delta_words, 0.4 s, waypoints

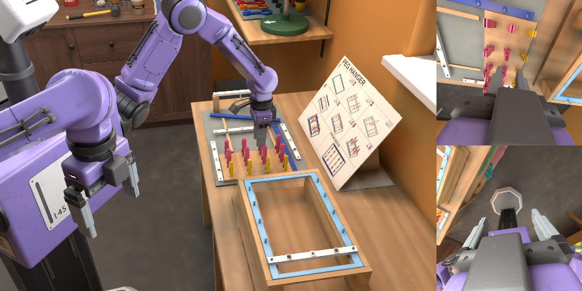R -191 486 477, 0 100 0, -51 0 -86, 94. L 115 778 1060, 0 100 -1, 14 -1 -99, 30. Base. Camera 910, -1 60 80, 100 2 0

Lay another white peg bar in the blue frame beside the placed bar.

R right 0 L left 38 down 29 away 180 tipaway 0
